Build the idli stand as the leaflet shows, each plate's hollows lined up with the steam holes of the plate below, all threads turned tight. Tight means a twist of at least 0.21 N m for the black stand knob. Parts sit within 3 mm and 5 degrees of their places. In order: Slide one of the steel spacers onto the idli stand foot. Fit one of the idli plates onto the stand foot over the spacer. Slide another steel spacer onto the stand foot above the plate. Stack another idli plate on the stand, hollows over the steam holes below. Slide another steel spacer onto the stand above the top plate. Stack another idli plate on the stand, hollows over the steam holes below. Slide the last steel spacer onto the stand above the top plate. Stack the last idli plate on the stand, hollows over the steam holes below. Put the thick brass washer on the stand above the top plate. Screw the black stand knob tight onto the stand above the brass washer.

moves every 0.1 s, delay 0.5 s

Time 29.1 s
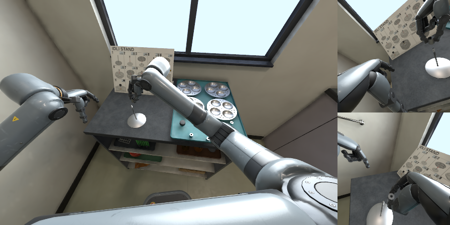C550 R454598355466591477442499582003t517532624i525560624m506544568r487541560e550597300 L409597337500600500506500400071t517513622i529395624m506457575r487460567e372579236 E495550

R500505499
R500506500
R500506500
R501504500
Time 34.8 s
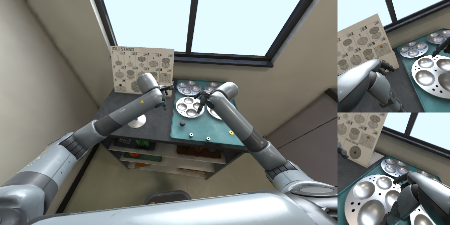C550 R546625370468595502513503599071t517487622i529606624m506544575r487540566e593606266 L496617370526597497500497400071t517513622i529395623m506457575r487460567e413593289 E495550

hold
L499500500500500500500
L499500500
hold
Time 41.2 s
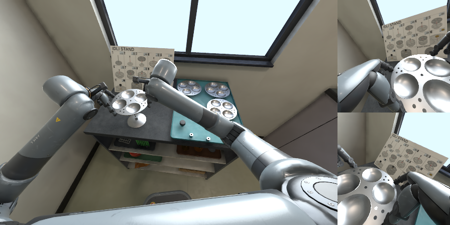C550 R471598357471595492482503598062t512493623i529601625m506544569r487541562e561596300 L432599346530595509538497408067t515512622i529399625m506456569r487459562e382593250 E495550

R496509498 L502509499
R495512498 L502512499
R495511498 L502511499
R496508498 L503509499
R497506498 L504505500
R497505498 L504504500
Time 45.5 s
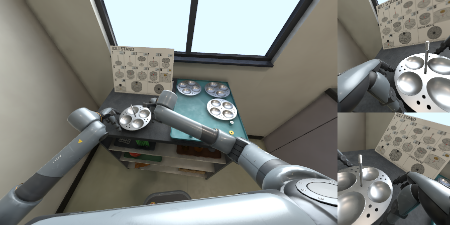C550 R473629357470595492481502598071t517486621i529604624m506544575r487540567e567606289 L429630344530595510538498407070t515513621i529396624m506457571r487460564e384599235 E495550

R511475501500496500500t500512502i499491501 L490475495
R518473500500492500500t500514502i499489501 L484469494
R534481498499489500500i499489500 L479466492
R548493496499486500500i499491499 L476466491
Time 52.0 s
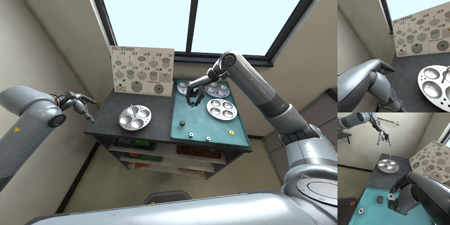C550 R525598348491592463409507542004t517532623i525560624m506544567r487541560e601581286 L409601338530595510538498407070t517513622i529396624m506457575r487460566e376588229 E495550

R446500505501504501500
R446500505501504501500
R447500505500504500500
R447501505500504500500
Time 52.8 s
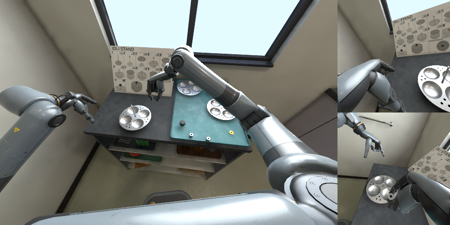C550 R481594353486592464414507550004t517532623i525560624m506544567r487541560e574581306 L409601338530595510538498407070t517513622i529396624m506457575r487460566e376588229 E495550

R490504502
hold
R501500501500501501500
R501500500
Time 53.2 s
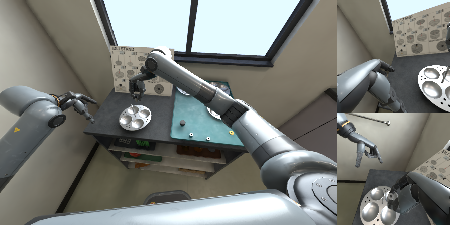C550 R457596355485592464417508555004t517532623i525560624m506544567r487541560e558578311 L410601338530595510538498407070t517513622i529396624m506457575r487460566e376588229 E495550

hold
hold
R497502494500500499500
R495504489
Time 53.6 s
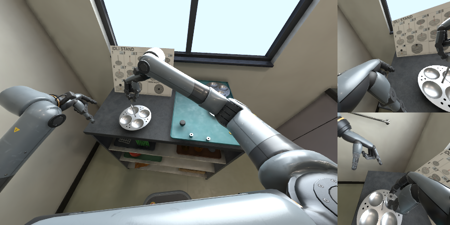C550 R453597356484592465418507556004t517532623i525560624m506544567r487541560e553578312 L409601338530595510538498407070t517513622i529396624m506457575r487460566e376588229 E495550

R495505490499500499500
R498505495
R499505499
R500506500
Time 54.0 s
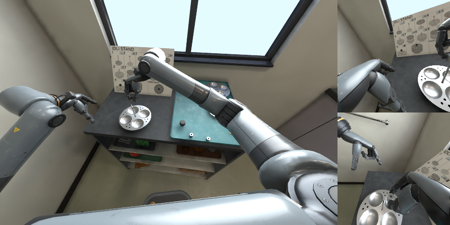C550 R453597356483592465418507557004t517532623i525560624m506544567r487541560e553578312 L409601338530595510538498407070t517513622i529396624m506457575r487460566e376588229 E495550

R500506500
R500506499
R500504499
hold
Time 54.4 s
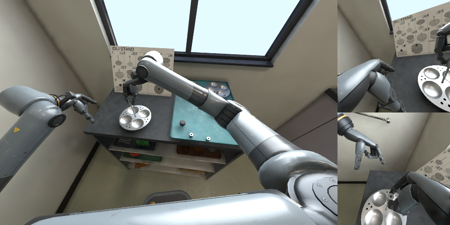C550 R451599352485592464418509557004t517532623i525560624m506544567r487541560e553579311 L409601338530595510538498407070t517513622i529396624m506457575r487460566e376588229 E495550

hold
R500506500
R500514500
R501522500
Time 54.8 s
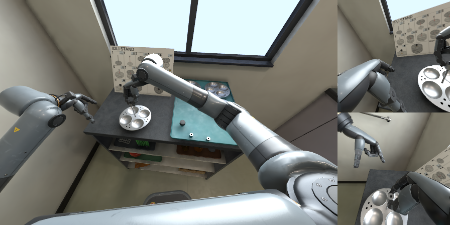C550 R451602352485592464418509557004t517532623i525560624m506544567r487541560e553580311 L409601338530595510538498407070t517513622i529396624m506457575r487460566e376588229 E495550

R501527500
R500531500
R500530500e501509495
R500526500e501506496
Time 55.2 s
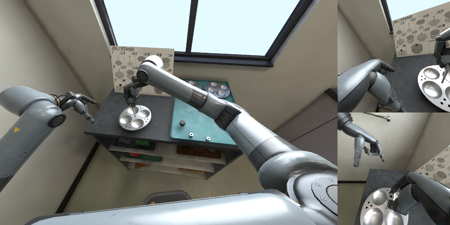C550 R451604352485592464418509557004t517532623i525560624m506544567r487541560e553581310 L409601338530595510538498407070t517513622i529396624m506457575r487460566e376588229 E495550

R501519501
R500514500
R500509500t501504499i500496499
R500504500t500501500i500499500
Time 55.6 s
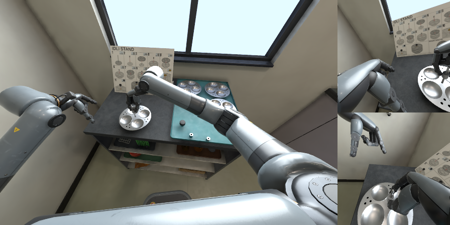C550 R451616352485592464418509557004t517532623i525560624m506544567r487541560e553585308 L409601338530595510538498407070t517513622i529396624m506457575r487460566e376588229 E495550

Rt500499500i500501500
Rt500499500i500501500
Rt500498500i500502500
Rt500497500i500502500
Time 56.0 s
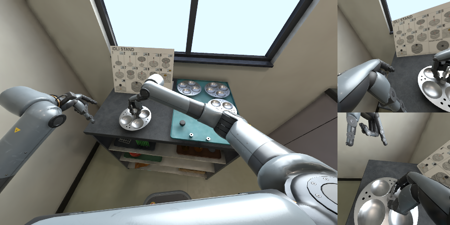C550 R451624352485592464418509557004t517532623i525560624m506544567r487541560e553588306 L409601338530595510538498407070t517513622i529396624m506457575r487460566e376588229 E495550

Rt500497500i500503500
Rt500497500m500500503r500499502
Ri500502500m500500505r500499504
Rm500500505r500499505
Ri500501500m500500504r500500504
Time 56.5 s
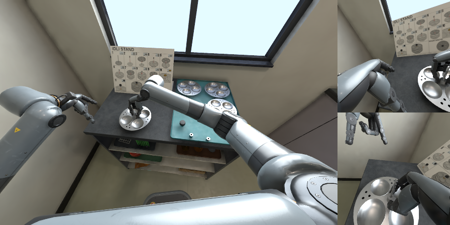C550 R451624352485592464418508557006t516530624i525562625m506544567r487541560e553588306 L409601338530595510538498407070t517513622i529396624m506457575r487460566e376588229 E495550

hold
Rm500500502
Rr500500501
hold
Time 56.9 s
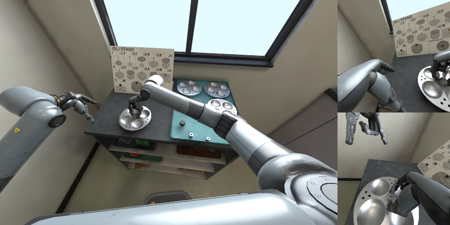C550 R451624352485592464418508557011t516527624i525565625m506544571r487540563e553588306 L409601338530595510538498407070t517513622i529396624m506457575r487460566e376588229 E495550

R501499500t500497500i500503500
R502492503t501491500i501509500
R503485508t500497500i500503500
R508478515t500494500i500505500
R516476520500502499500t500491500i501509500
R530484517501508498500t500489500i501511500
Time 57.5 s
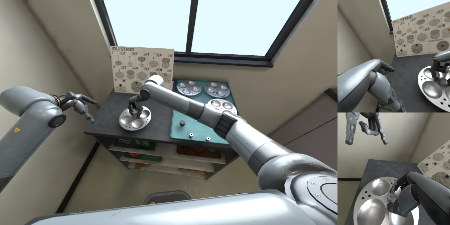C550 R451624352485592464418508557012t516526624i525566625m506544575r487540567e553588306 L409601338530595510538498407070t517513622i529396624m506457575r487460566e376588229 E495550

R544495510503514496500
R552502506503517495500
R554503505503518495500
R554504505503518495500
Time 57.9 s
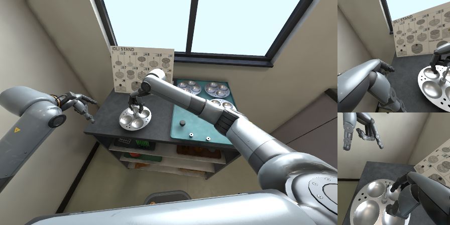C550 R454617357484592464418509557022t517519624i526573625m506544575r487540567e554586308 L410601338530595510538498407070t517513622i529396624m506457575r487460566e376588229 E495550

R553504505502518495500
R553504505502518495500
R554505504502517495500
R554504504503517494500e533496481
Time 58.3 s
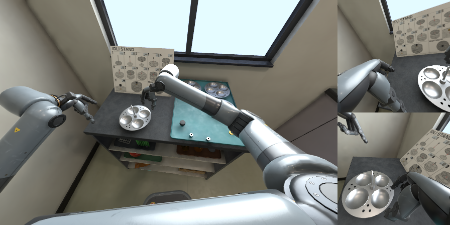C550 R473615361483594471433510573036t516510624i527582625m506544575r487540567e566586306 L409601338530595510538498407070t517513622i529396624m506457575r487460566e376588229 E495550

R553504505503518494500
R553504505502518495500
R553504505502518495500
R553504505503518495500
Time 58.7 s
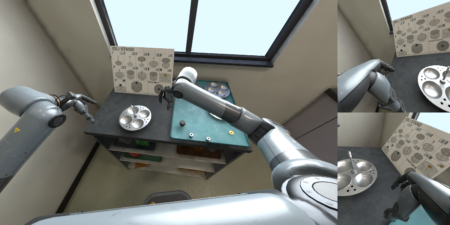C550 R493617363483596478453511587037t516510624i527583625m506544575r487540567e583588297 L409601338530595510538498407070t517513622i529396624m506457575r487460566e376588229 E495550

R553504505503518495500
R553504505503518494500
R553504506502518494500
R553505506502518495500e515491484
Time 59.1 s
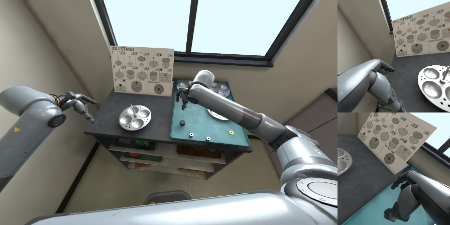C550 R520618365486598487482510598037t516510624i527583625m506544575r487540567e596587288 L409601338530595510538498407070t517513622i529396624m506457575r487460566e376588229 E495550

R552504505503517495500
R550504504503517495500
R546503504503516495500
R535503504502512496500
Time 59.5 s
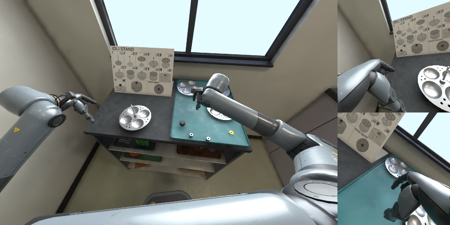C550 R542620367491599494509506599037t516510624i527583625m506544575r487540567e604585279 L409601338530595510538498407070t517513622i529396624m506457575r487460566e376588229 E495550

R523502503501508497500
R511501502
R504500500
hold
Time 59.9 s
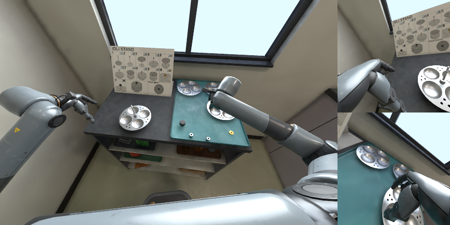C550 R565622369497600500535501594037t516510624i527583625m506544575r487540567e610582272 L409601338530595510538498407070t517513622i529396624m506457575r487460566e376588229 E495550

hold
hold
R500507500
R501514500
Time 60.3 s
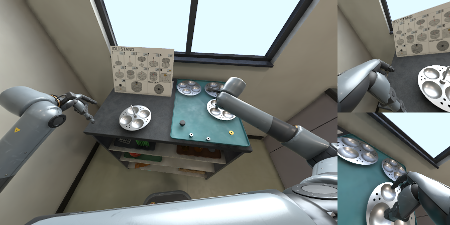C550 R574623370500600501544499590037t516510624i527583625m506544575r487540567e611581269 L409601338530595510538498407070t517513622i529396624m506457575r487460566e376588229 E495550

R502518500
R502518500
R501515500
R499511499500499500500
R496506495500496500500e504497496
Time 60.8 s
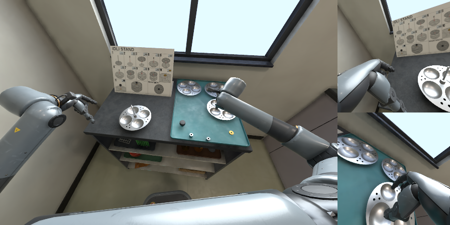C550 R574624370501600501544499590037t516510624i527583625m506544575r487540567e611582269 L409601338530595510538498407070t517513622i529396624m506457575r487460566e376588229 E495550

R491504489500492500500
R486504483500488500500
R483504480500485500500t501497500
R485504482500486500500t501496500
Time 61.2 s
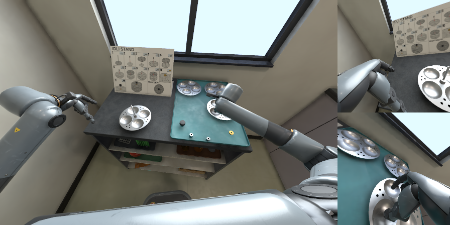C550 R574631370500600501544499590037t516510624i527583625m506544575r487540567e610584268 L409601338530595510538498407070t517513622i529396624m506457575r487460566e376588229 E495550

R488504486499490500500t501494500
R493504491499494500500t501493500
Rt502492501
Rt502491501i500499501
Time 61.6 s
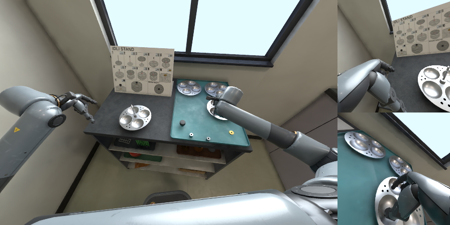C550 R571632366500600501534499594035t516512623i527583625m506544575r487540567e613582266 L409601338530595510538498407070t517513622i529396624m506457575r487460566e376588230 E495550

hold
R499503498t502491500 L501500501
R499496498t502490500i500499500 L507499505500501500500
R501486498500500501500t501487499i500503499 L515498510
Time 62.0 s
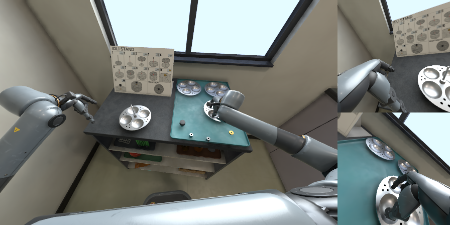C550 R566632361501600501519499598034t516513623i527584625m506544575r487540567e615580262 L409601338530595510538498407070t517513622i529396624m506457575r487460566e376588230 E495550

R513477500501501504500t501484498i501509499 L526497516500502500500
R526476502501501507500t499489499i501515500 L535496522500503500500
R540482503500501510500t499491499i501513500 L542495526500504500500
R550491504500500513500t499493499i501510499 L545495527500504500500
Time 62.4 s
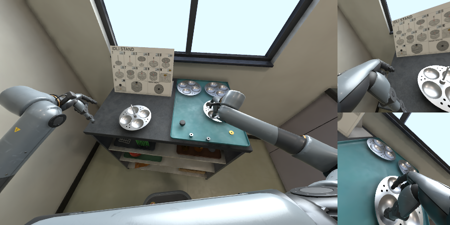C550 R566631361500600501518499598037t517510624i527583626m506544575r487540567e615580262 L410601338530595510538498407070t517513622i529396624m506457575r487460566e376588230 E495550

R552501504501500514500i501508498e510475476 L546496526500504500500
R548508504502501513500 L547496524501503500500
R536510503501501510500 L549496521501504499500
R523510502500501507500i500501500 L550497517500504499500
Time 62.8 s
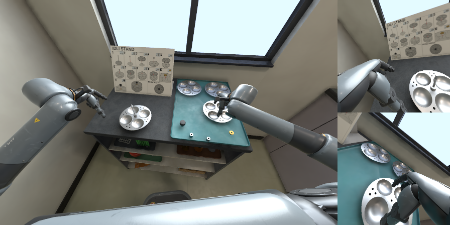C550 R571624361495600502519499598058t518494623i528592625m506544575r487540567e618574259 L420600344530595508535497406070t517513622i529396624m506457575r487460566e376587241 E495550

R511506501 L550499513500504499500
L552500510501504499500
R500500499501500500500 L552501506501504500500
L553502504500504500500
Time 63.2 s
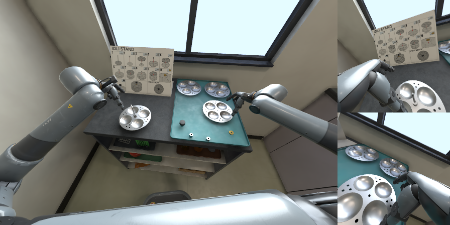C550 R593624362474596504520501598071t517487622i529605623m506544575r487540567e622564249 L443598356530595506529497404070t517513622i529396624m506457575r487460566e381587261 E495550

R500500500500500500500 L553505504500504499500
L552508505500504499500
L551512505500504500500e530500520
L551514505501504500500e530499518
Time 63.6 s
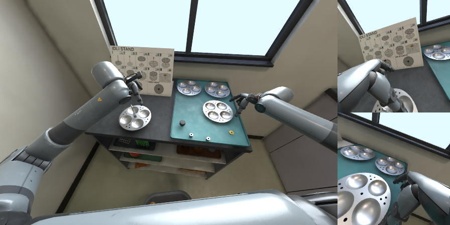C550 R598626362470595504520502598071t517487622i529606623m506544575r487540567e622564248 L466597360530595504523497403070t517513622i529396624m506457575r487460566e392589276 E495550

L550517505501503499500e531501515
L549520505500503499500
L548521506500504499500
L548521506501504499500
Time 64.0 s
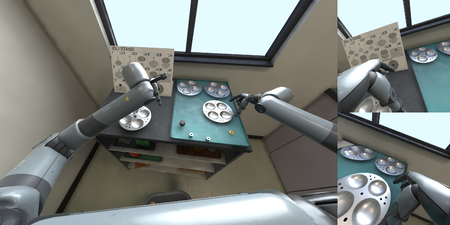C550 R597626362470595504520502598071t517487622i529606623m506544575r487540567e622564248 L488600362530595502517497401070t517513622i529396624m506457575r487460566e406590287 E495550

L548521506501504499500
L549521505500504500500
L549521505500504500500e538494507
L548521506500504499500e538493505
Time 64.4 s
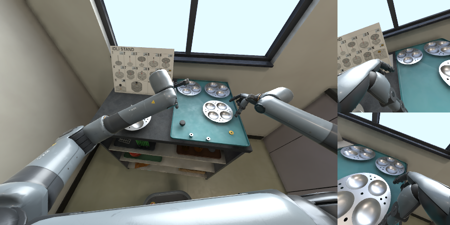C550 R597626362470595504520502598071t517487622i529606623m506544575r487540567e622565248 L507607363530595501512497401070t517513622i529396624m506457575r487460566e420590294 E495550

L546520506500503499500e539493502
L542518505501503499500e538493500
L532514503501502499500e528490501
L520509502500502499500e517488503
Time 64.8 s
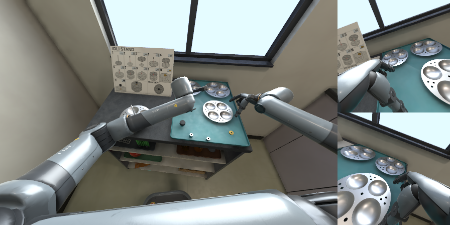C550 R597626362470595504520502598071t517487622i529606623m506544575r487540567e622564248 L531617365530595499505497400070t517513622i529396624m506457575r487460566e436590298 E495550

L509504502e507492502
Le501497501
hold
hold
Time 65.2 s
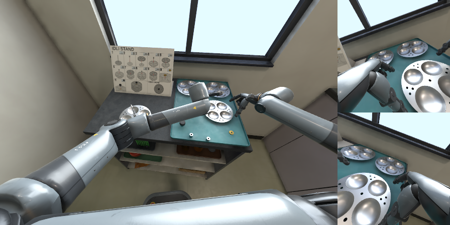C550 R597626362470595504520502598071t517487622i529606623m506544575r487540567e622564248 L549624366530595498500497400070t517513622i529396624m506457575r487460566e453586299 E495550

hold
hold
hold
hold
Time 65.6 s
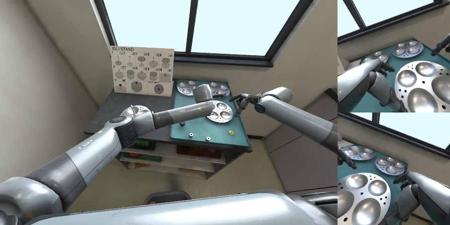C550 R598626362470595504520502598071t517487622i529606623m506544575r487540567e622564248 L554627367531595497499497400070t517513622i529396624m506457575r487460566e458583299 E495550

R499505498 L498506498
R498511497 L497511497e495501501
R498514497 L497514497e494499502
R499513498 L498513498e496499501
R500512498 L499513498e499502499
R499510499 L500510499e501502499
R497505500 L503506499e503499500
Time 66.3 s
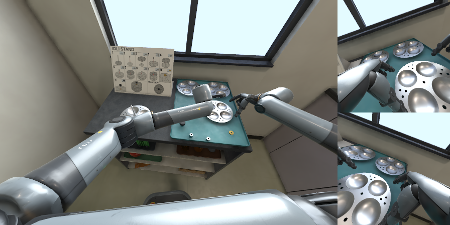C550 R597627362470595504520502598071t517487622i529606623m506544575r487540567e622565248 L554627367531595497499497400070t517513622i529396624m506457575r487460566e458584299 E495550

R494501501t500508502i499492502 L505502499t500495502i500503501e505495502
R494500501t500509502 L507502499t500493502i499505501e506494502
R495501501t500510503i499493502m500500497r500500498 L507502499e506494502
Rt501507502i500495501r500500497 L506503499t502499501i500499500e504496501
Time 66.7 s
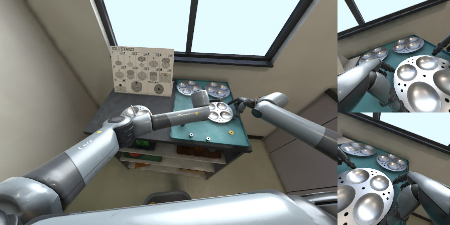C550 R597632361470595504520502598071t517487622i529606623m506544575r487540567e621568247 L553633366531595497499497400070t517513622i529396624m506457575r487460566e456584300 E495550

Rm500500497r500500497 Lt503495502i500501501m500500499r500500499
R498501500m500500497r500500497 L505502498m500500497r500500497
R498500501 Le502496502
R498498501 L505500499m500500497r500500497
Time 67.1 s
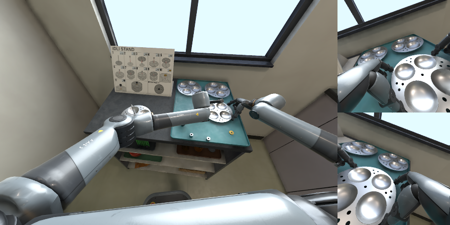C550 R595633361470595505520502598064t516491623i528600625m506544575r487540567e622570248 L554634366531595497499498400069t515512622i529398625m506457575r487460566e458582301 E495550

R498496500 L505497498
R498492500 L505493498
R498489500 L504489498t504496502m500500498r500499499
R497491500 L504490498
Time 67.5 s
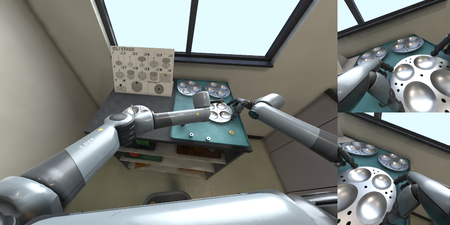C550 R595633362470595504521502598062t515493623i528600625m506544571r487540563e621570248 L554634366531595498500498400069t514513622i529397625m506456573r487460565e458581301 E495550

hold
hold
hold
R497493500 L503492498500500500500
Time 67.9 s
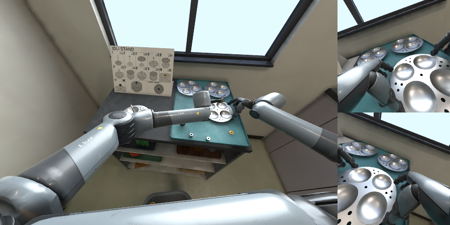C550 R595632361470595504521502598062t514494623i529601625m506544570r487540562e621569247 L554633366530595497499497400068t514511622i529398625m506456570r487460562e457579301 E495550

R496485500500498501500 L503484497500499500500
R494476500500497500500 L501474496500498499500
R490470500500496500500 L497468495500498499500t505497501i499503501
R482467500500496500500 L489466494500497500500e483489506
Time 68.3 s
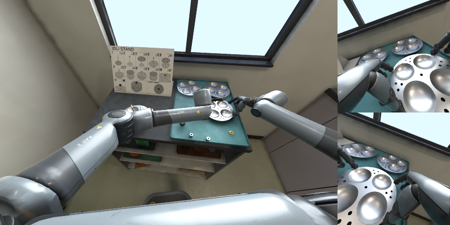C550 R595630361470595504521502598062t514494623i529601625m506544570r487540562e622567248 L555631366531595497499497400068t514511622i529397624m506456569r487459562e457579302 E495550

R473468499500495501500 L480467492500496500500e477490507
R464474497500495501500 L471473490500496500500e469495505
R458480496500495500500 L464479489500496499500e464500502
R454484496500495500500 L461482489500497500500e462501499
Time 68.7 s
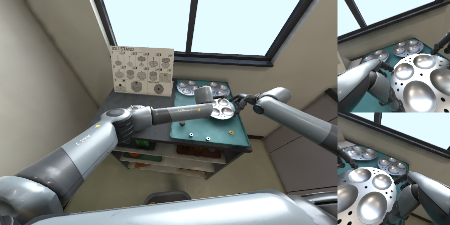C550 R595624362470595504519502598062t514494624i529601625m506544570r487540562e622564248 L554626365531595498501497400068t514511622i529397624m506456569r487459562e456577303 E495550

R453484496500495500500 L460484489500497500500e463502496
R453485495500496501500 L460484489500496500500e465500495
R453486494500496501500 L460485489500496500500e464499493
R453486494500495501500 L460485489500497500500e465498491
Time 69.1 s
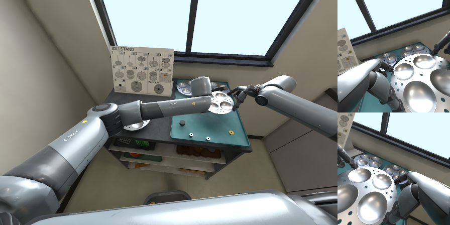C550 R585612362469595502514502599062t514494623i529601625m506544570r487540562e622558249 L545613363531595500507498400069t514512621i529397625m506456569r487459562e445574306 E495550

R453486495500495501500 L460485489499497500500e466498489
R453487495500495501500 L460486489499496500500e468498488
R452488495500495500500 L460487489500496500500e468498486
R452489495500495500500 L459489489500497500500e467497483
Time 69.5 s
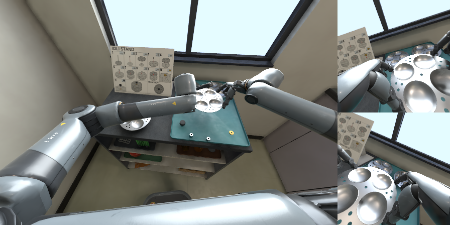C550 R567605360470595501508502600062t513494623i529601625m506544570r487540562e622559254 L527607359531595502513498401069t515512621i529397625m506456569r487459562e428575304 E495550

R452490494500495501500 L458490489500497501500e467496481
R452493494500496501500 L459492489500497501500e468495479
R451494494500496501500 L459493489500496500500
R451495494500495501500 L459495489500496500500
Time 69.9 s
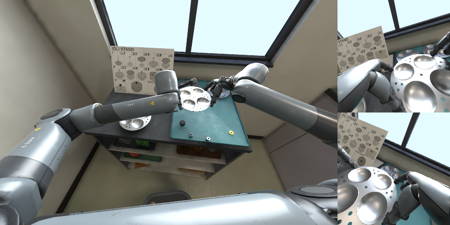C550 R549600359469595499502502600062t513494623i529601625m506544570r487540562e619564263 L509601356531595503519497402069t515512621i529397625m506456569r487459562e413575300 E495550

R451497494500495500500 L458497489500497500500
R451499494500495500500 L458498489500497500500
R450500494500496501500 L458499489500497500500e473488466
R451501494500496501500 L459500489500497501500e473483464
